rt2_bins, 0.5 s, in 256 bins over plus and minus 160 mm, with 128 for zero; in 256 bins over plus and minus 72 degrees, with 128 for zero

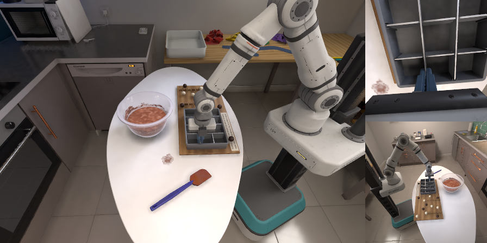R 504 -149 51, -1 0 -100, -92 40 1, 1. Base. Camera 818 307 688, -32 -65 -69, -90 44 1

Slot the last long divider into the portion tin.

0 128 128 128 128 128 128 217 128 128 128
